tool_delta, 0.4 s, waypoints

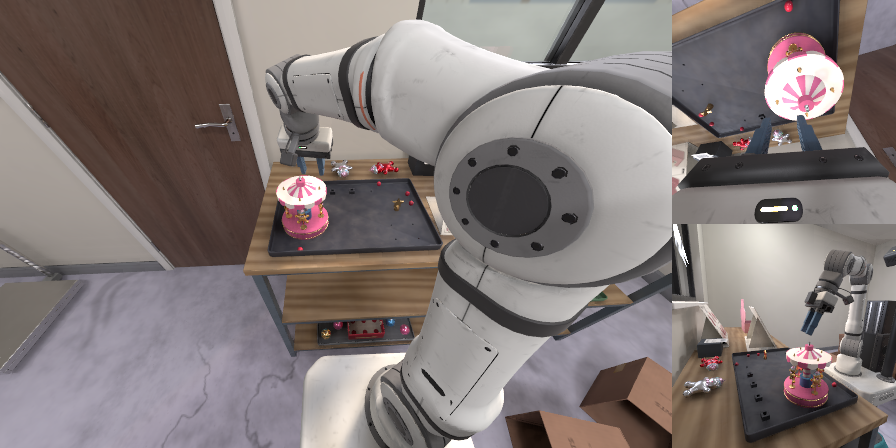R -60 307 506, 5 93 38, -99 0 15, 36. Base. Camera 518, 0 71 71, 100 0 0

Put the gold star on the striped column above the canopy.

R469400545519517557500
